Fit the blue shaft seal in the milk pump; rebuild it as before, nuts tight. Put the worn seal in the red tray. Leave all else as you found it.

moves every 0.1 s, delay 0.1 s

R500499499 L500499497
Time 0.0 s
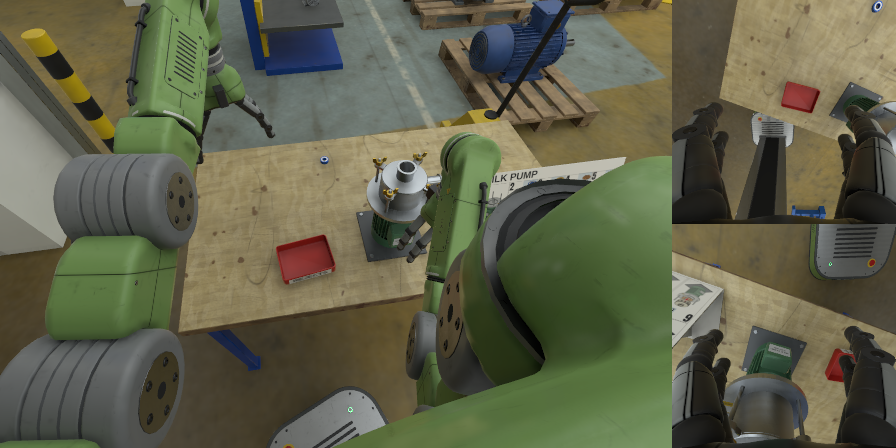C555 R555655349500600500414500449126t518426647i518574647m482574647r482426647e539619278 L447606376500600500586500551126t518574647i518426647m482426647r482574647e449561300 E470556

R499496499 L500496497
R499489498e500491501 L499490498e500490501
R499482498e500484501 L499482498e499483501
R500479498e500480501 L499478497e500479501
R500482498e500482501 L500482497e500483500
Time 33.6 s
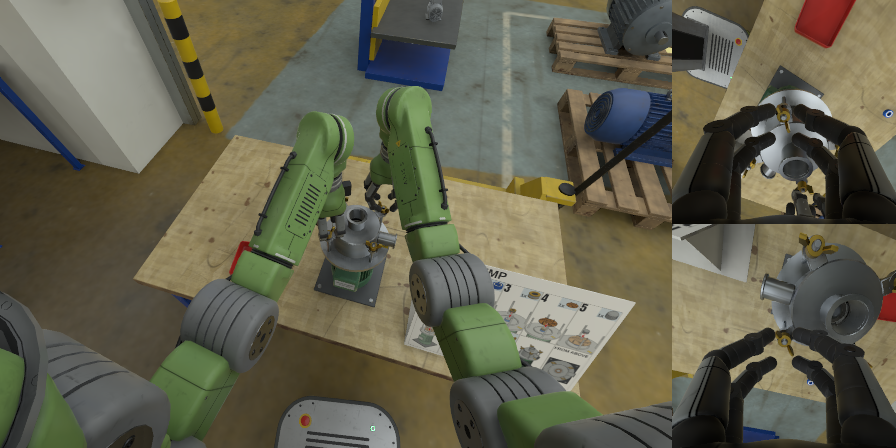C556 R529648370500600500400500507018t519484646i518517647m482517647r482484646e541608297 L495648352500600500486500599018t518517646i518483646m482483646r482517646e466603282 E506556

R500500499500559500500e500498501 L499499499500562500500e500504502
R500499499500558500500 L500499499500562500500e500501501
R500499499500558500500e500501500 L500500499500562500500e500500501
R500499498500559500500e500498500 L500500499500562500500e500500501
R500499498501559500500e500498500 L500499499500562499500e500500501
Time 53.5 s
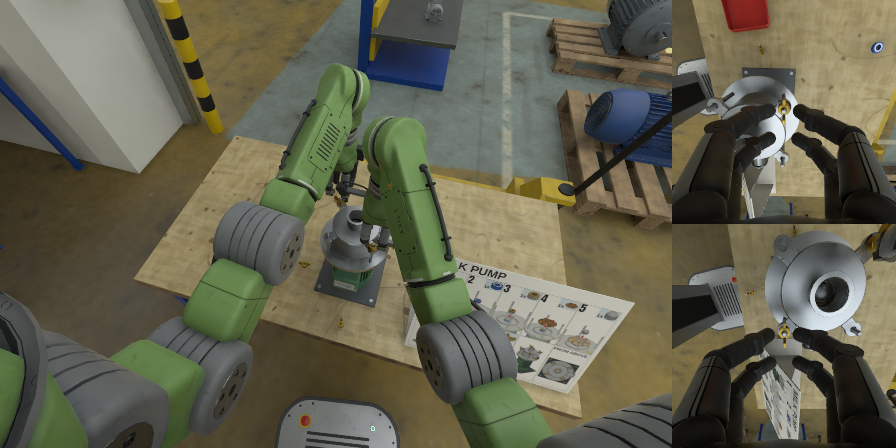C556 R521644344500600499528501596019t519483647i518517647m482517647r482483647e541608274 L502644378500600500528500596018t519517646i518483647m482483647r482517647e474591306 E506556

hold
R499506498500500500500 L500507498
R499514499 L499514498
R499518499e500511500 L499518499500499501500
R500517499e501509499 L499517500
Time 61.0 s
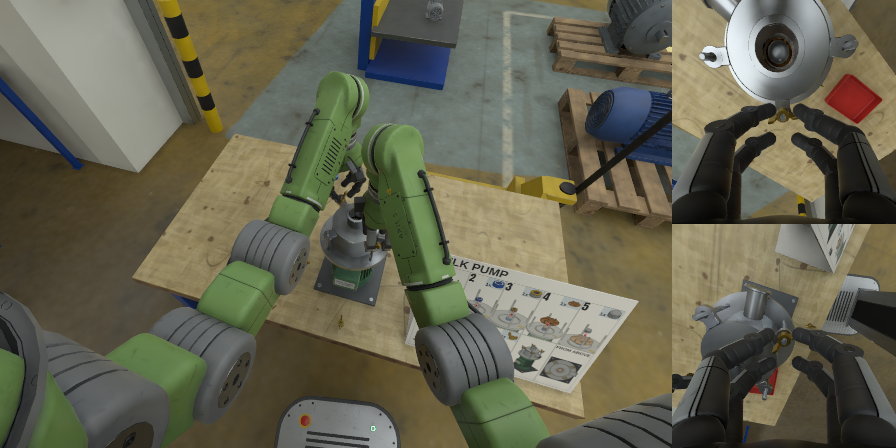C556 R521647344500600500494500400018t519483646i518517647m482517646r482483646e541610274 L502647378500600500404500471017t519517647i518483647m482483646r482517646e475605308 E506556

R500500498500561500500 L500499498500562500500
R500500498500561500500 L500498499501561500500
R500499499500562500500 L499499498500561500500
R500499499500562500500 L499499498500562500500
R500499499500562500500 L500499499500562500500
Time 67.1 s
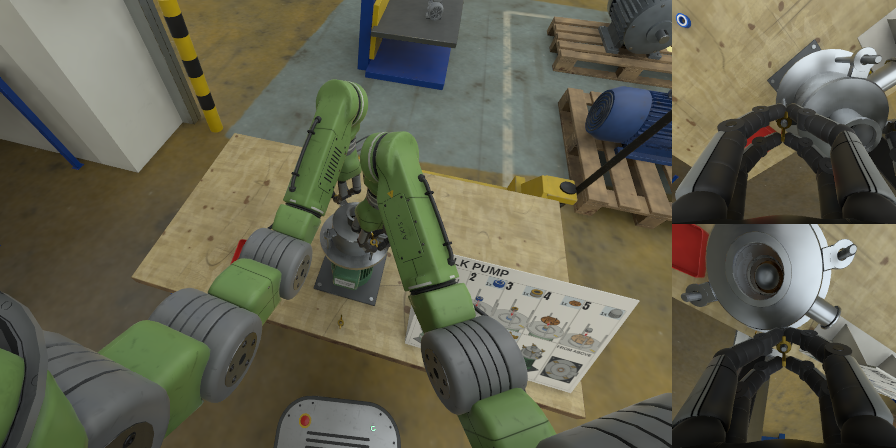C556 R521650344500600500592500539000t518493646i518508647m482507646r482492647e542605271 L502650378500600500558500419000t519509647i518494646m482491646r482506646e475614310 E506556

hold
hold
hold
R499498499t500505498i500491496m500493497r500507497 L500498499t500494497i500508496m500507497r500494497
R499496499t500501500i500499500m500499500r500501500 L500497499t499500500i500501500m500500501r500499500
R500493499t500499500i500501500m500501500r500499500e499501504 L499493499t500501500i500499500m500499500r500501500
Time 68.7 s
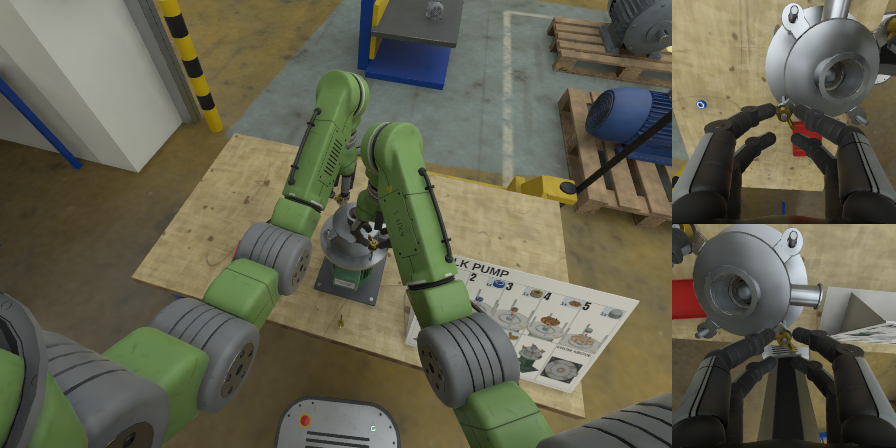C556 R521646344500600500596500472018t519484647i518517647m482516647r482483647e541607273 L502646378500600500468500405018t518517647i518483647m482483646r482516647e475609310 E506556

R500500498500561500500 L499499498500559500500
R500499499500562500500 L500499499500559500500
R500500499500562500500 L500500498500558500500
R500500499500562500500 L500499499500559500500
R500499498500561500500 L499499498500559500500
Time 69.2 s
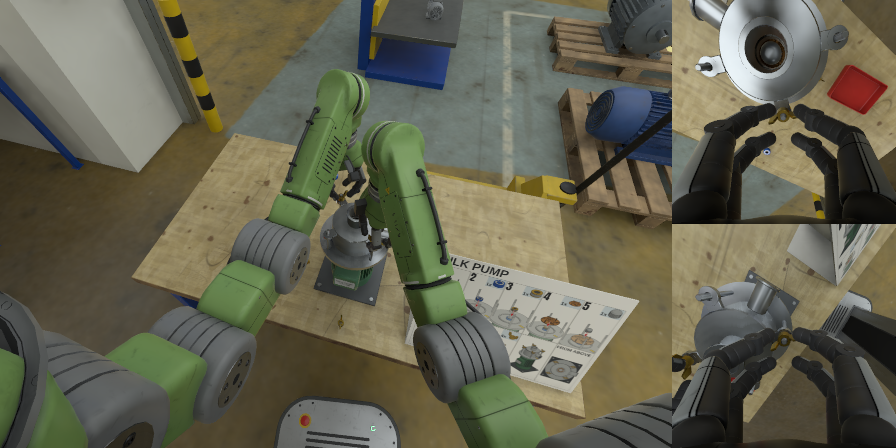C556 R521646344500600500516500401018t519483647i518517647m482516647r482483647e541611275 L502646378500600500402500482018t518517647i518483647m482483646r482517647e475605309 E506556

R500499499500562500500 L500499498500559500500
R500499499500562500500 L500499499500558500500
R499499499500562500500 L500499499500558500500
R499499499500562500500 L499499499500559500500
R500500499500562500500 L499499499500559500500
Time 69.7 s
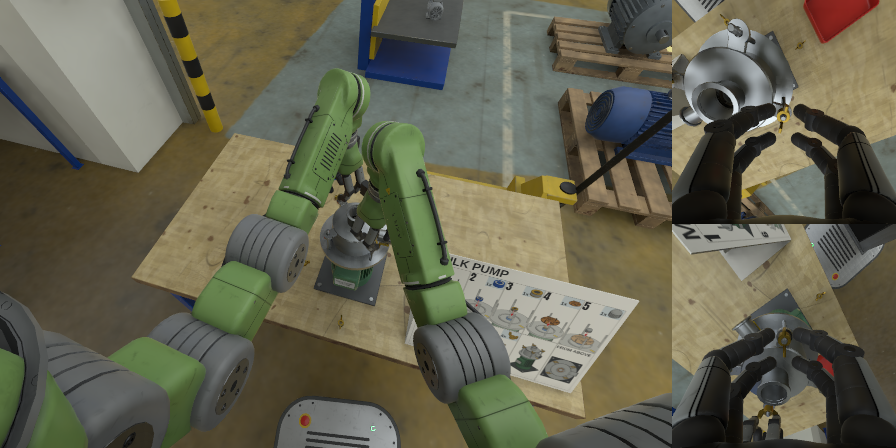C556 R521646344500600500418500442018t519483647i518517647m482516647r482483647e541611275 L502646378500600500436500577018t518517647i518483647m482483646r482517647e475601308 E506556

R500500499500562500500 L500499499500559499500
R500499498500562500500 L500499498500558499500
R500499498500562500500 L499499498501558500500
R500499499500561500500 L499499498501559500500
R500500499500561500500 L500499499500559500500
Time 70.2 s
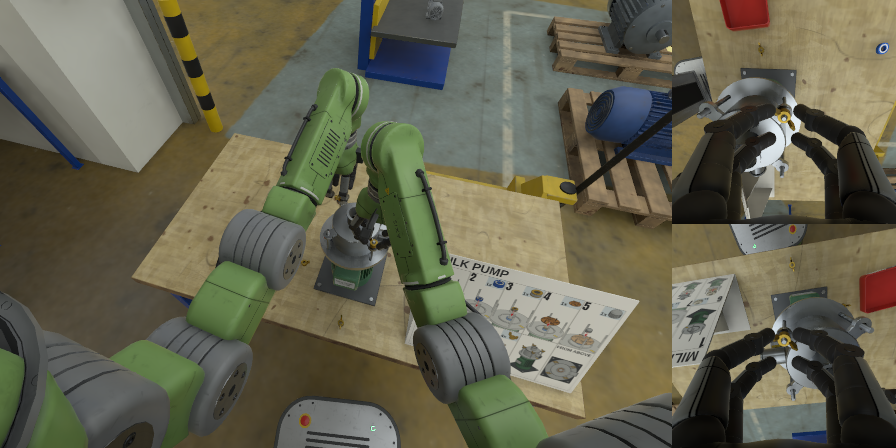C556 R521646344500600500413500549018t519483647i518517647m482516647r482483647e541611274 L502646378500600500537500593018t518517647i518483647m482483646r482517647e474596306 E506556

R500499499500562500500 L500499499500559500500
R500499499500562500500 L500499499500559500500e500494501
R500499499501562500500 L500499498500558499500
R500500498501562500500 L500498499500558499500e500499501
R500500498500562500500 L499499499501559500500
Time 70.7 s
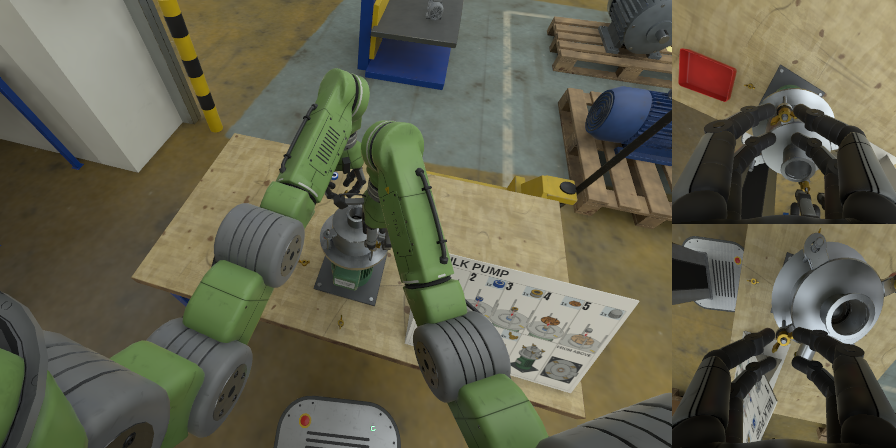C556 R521646344500600500506500600018t519483647i518517647m482516647r482483647e541611275 L502646378500600500599500512018t518517647i518483647m482483646r482517647e474592306 E506556

R500499499500558500500 L499499499501559500500e500499502
R500499499500537500500 L500499499500559500500
R499499499500514500500 L500499499500555500500
L500499498500535500500e500489501
R500499499501500500500 L499500498500513500500
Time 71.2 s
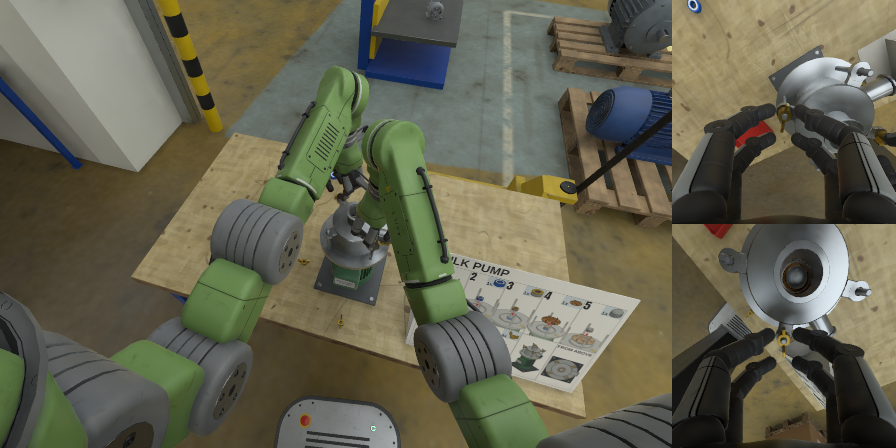C556 R521645344500600500574500567018t519483647i518517647m482516647r482483647e541610275 L502645378500600500560500420018t518517647i518483647m482483646r482517647e474589306 E506556

L500500498500502500500
hold
Rt500503500i500497500m500497500r500503500 L500500499t500496500i500503500m500502500r500497500
Rt500505500i500495500m500495500r500505500 L499507499500499500500t500494500i500505500m500505500r500495500
R500501499t500505500i500495500m500495500r500505500e500499502 L499514499t500494500i500506500r500495500e500514502
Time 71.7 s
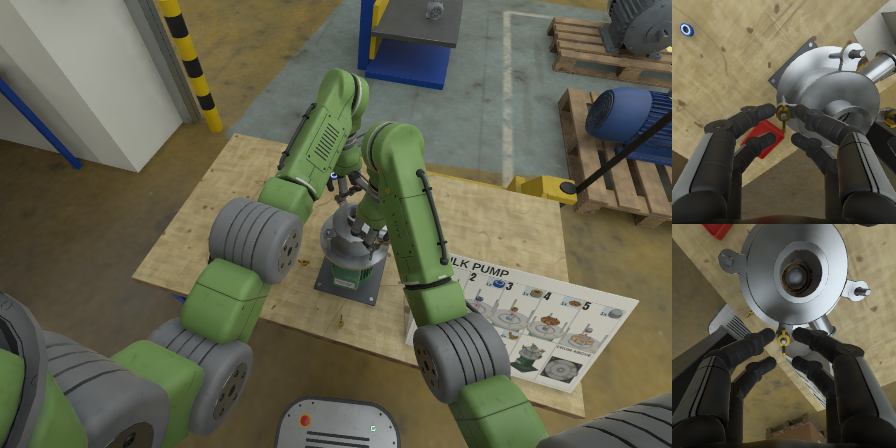C556 R521646344500600500574500567017t519484647i518517647m482516647r482483647e541611275 L502646378500600500550500414017t518517647i518483647m482484646r482516647e474588306 E506556

R500508499t500505500i500494500m500495500r500505500 L499512499500499500500t500494500i500506500m500505500r500495500
R499515498500499500500t500505500i500494500m500495500r500505500 L500504499t500494500i500506500m500505500r500495500
R500511498t500505500i500494500m500495500r500505500 Lt500494500i500506500m500505500r500495500
Rt500505500i500494500m500495500r500505500 L500499499500496500500t500499499i500506500m500505500r500494500
R500500499t500501499i500497499m500499499r500502499 L499499499500477500500i500501499m500505500r500500499
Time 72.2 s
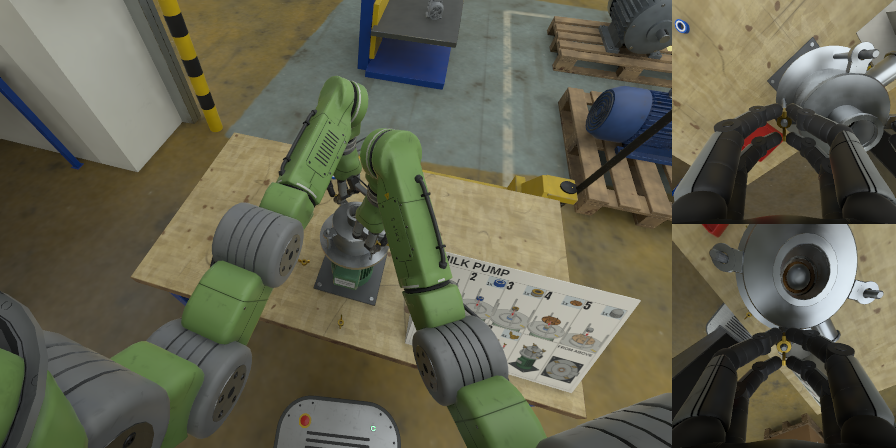C556 R521649344500600500574500568002t519492647i518509647m482509647r482490647e541613274 L502650378500600500551500414001t518508648i518491647m482491647r482510647e474592306 E506556

R500501499500496500500t500504498i500492496m500493497r500507497 L499500499500456500500t500493497i500507496m500506497r500494497
R500501499499476500500t500508496i500486493m500488494r500512494 L500500499500445500500t500487495i500511494m500511494r500490494
R500500499500453500500t500511495i500484492m500485493r500516493 L500499499500442500500t500485494i500514493m500514492r500485493
R500500499500441500500t500510495m500487493 L500499499501441500500i500515493r500485493
R500499499500439500500m500487494r500515493 L499499500501441500500
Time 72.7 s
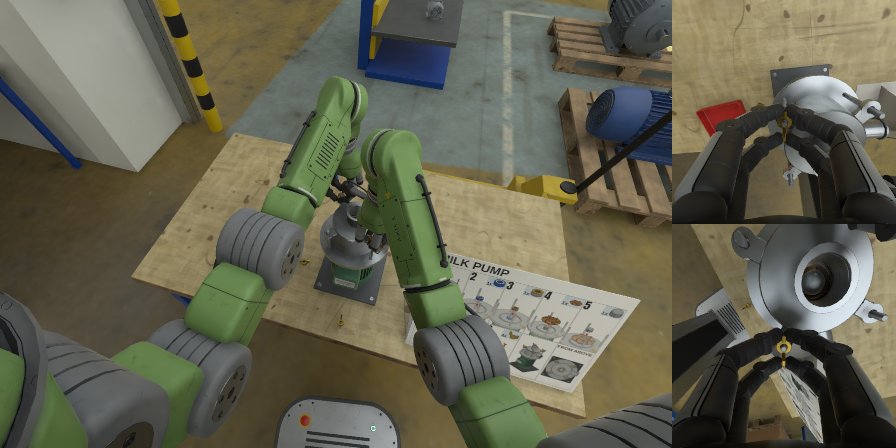C556 R521649344500600500547500588000t519493646i518508647m482507646r482491647e541612274 L502650378500600499596499471000t518508647i518493646m482493646r482508646e474596306 E506556

R500499499500438500500 L499499500500441501500e501506504
R500499499500438500500 L499498500500441500500
R500499499500438500500 L498499500500441500500
R500499499500439500500 L498499500500441500500
R500499499500439500500e500497500 L498499500500441501500e501503504
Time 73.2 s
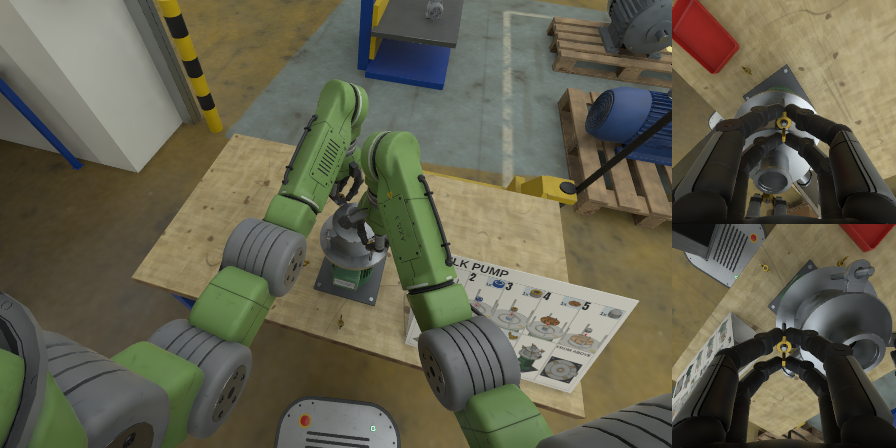C556 R521650344500600500441500581000t519493646i518508647m482507646r482492646e541607272 L502651378501600500571499570000t518508647i518493646m482493646r482507646e474602306 E506556

R500499499500438500500e500501501 L498499499500441500500e501500503
R500499499500438500500e500501501 L498498499500441500500
R500499499500438500500 L498499499500441500500
R500499498500438500500 L498499499500441500500
R500499498500438500500 L498498499500441500500
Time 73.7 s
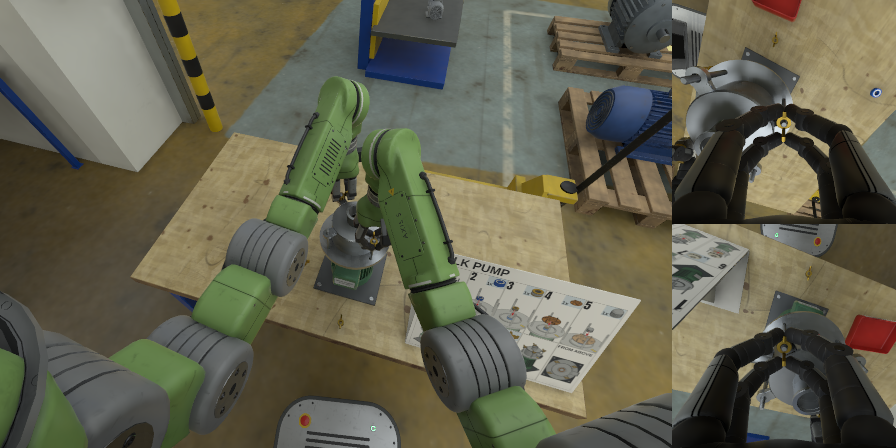C556 R521649344500600500402499482000t519493646i518508647m482507646r482492646e542604272 L502649378500600500473500596000t518507647i518493646m482492646r482507646e474603307 E506556

R500499499501438500500 L498498498500441500500
R500499499501438500500 L498499498500441500500
R500499498500438500500 L498499498500441500500m500515493r500488495
R500499499500438500500 L498499498500441500500
R500499499500438500500 L499499498500441500500
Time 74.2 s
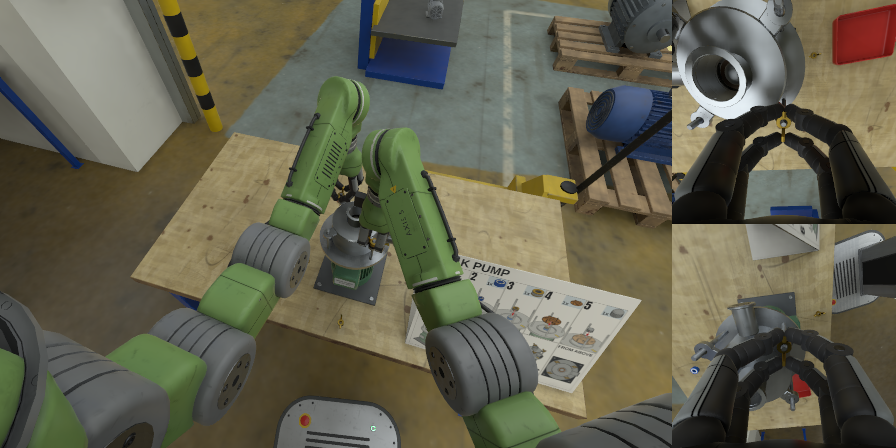C556 R521649344500600500473499404000t519493646i518508647m482507646r482492646e542600271 L502649378500600500403500523000t518507647i518493647m482492646r482507646e475608308 E506556

R500499498501438500500 L499498498500441500500
R500499499501438500500 L499499498500441500500
R500499499500438500500 L499499498500441500500
R500499499500438500500 L499498498500441500500
R500499499500438500500 L500499498500441500500
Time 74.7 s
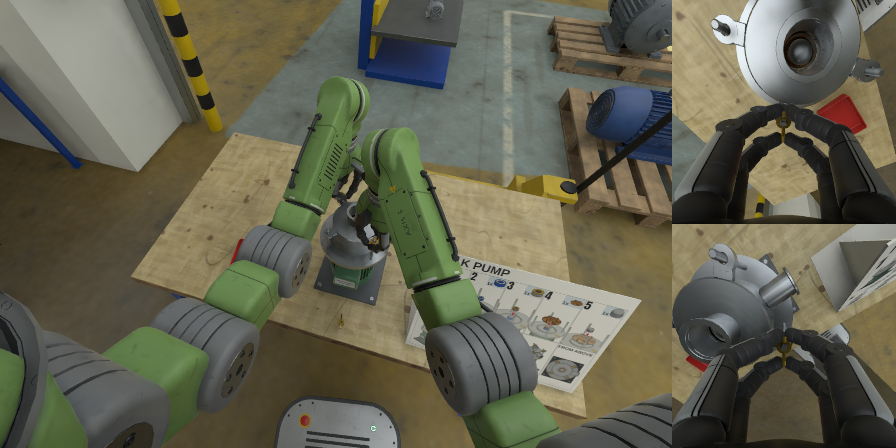C556 R521649344500600500575499434000t519493646i518508647m482507646r482492646e542600271 L502649378499600500433500426000t518507647i518492647m482492646r482507646e476611309 E506556

R500499499500438501500 L500499498500442500500
R500499499500438501500 L500498499500442500500
R500499499500438500500 L500498499500441500500
R500499499501442500500e499515504 L500499499501445500500e500500502
R500499499500463500500 L500499499501465500500
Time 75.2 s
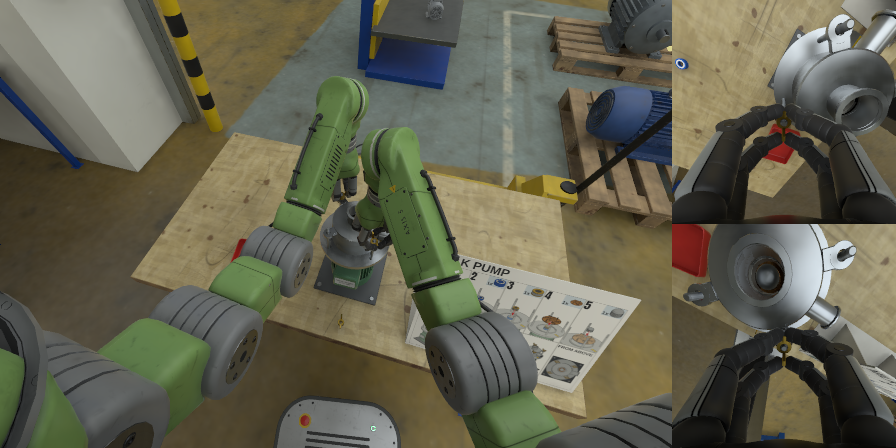C556 R521649344500600500592500539000t519493646i518508647m482507646r482492646e542600271 L502649378500600499532499405000t518507647i518493647m482492646r482507646e476613311 E506556

R500499499500486500500
L499499499500498500500
hold
hold
Rt500507497i500488494m500490495r500511495 Lt500491496i500512495m500511495r500490496
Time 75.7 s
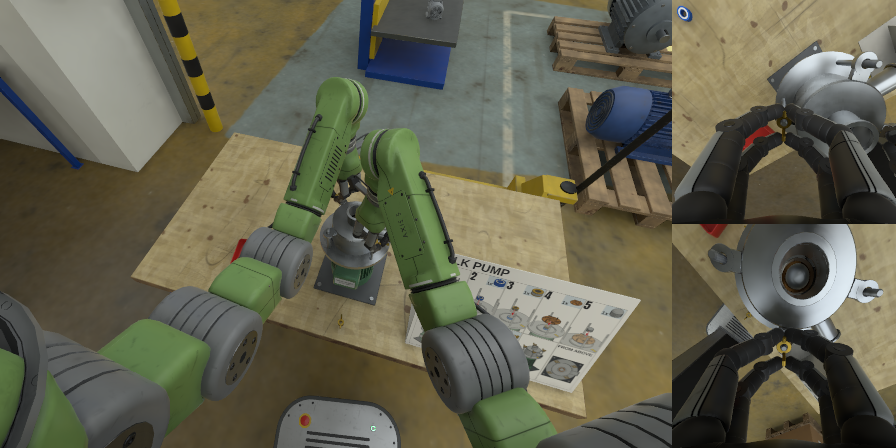C556 R521649344500600500575500567000t519493646i518508647m482507646r482492646e542603272 L502649378500600500560500420000t518507647i518493647m482492646r482507646e476613310 E506556

R500497499t500502499i500496498m500496498r500504498 Lt500497499i500504499m500504499r500497499
R500494499t500499500i500501500m500501500r500499500 L500498500t500501500i500499500m500499500r500501500
R500490499t500499500i500501500m500501500r500499500 L500497499t500501500i500499500m500499500r500501500
R500488499t500498500i500502500m500502500r500499500 L500494499t500501500i500498500m500498500r500501500
R500490499500504500500t500498500i500502500m500502500r500498500 L500490499t500501499i500497499m500497499r500501499
R500494498500524500500t500494500i500506500m500507500r500494500 L500489499t500505499i500495500m500494500r500505499
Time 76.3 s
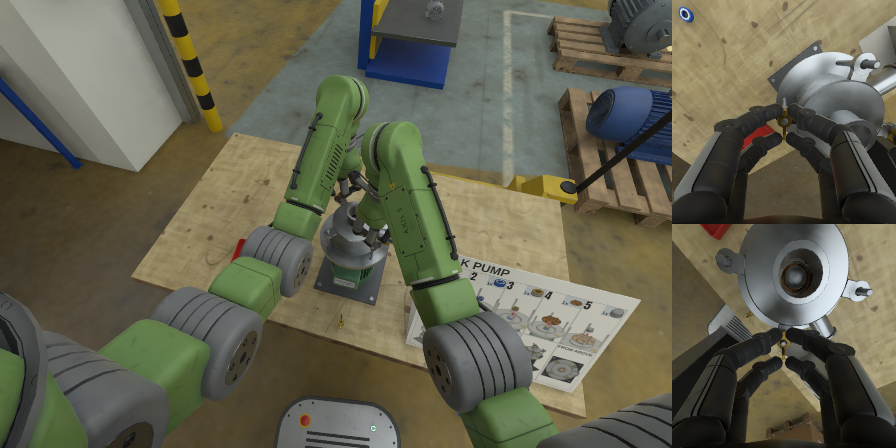C556 R521645344500600500575500566004t519491646i518510647m482509646r482490647e542602272 L502648378500600500560500420003t518510648i518491647m482491646r482510647e476613310 E506556

R500497499500547500500t500493500i500506500m500507500r500493500 L499490498500504500500t500508499i500493500m500493500r500508499
R500499499500559500500m500506500 L499494497500525500500t500506499i500494500r500506500
R499500499500562500500 L499496498500547500500t500503500
R499500498500562500500 L499499499500559500500
R500499499500562500500e499505503 L500499499500562500500
